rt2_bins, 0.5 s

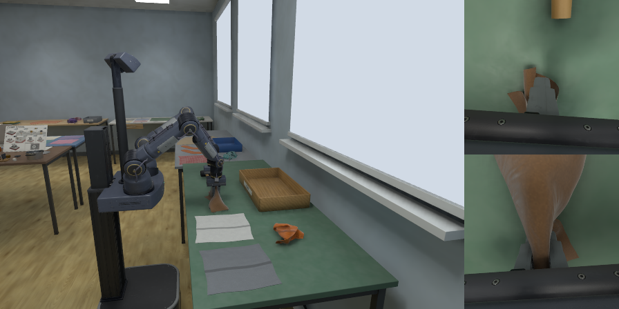R 485 -71 38, 0 15 -99, -100 -1 0, 16. L 481 59 60, 0 -5 -100, 100 1 0, 0. Base. Camera 312 -1622 688, 17 95 -25, 99 -17 0

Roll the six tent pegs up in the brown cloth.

0 128 128 128 128 128 128 226 128 121 128 128 128 128 255 128 128 128
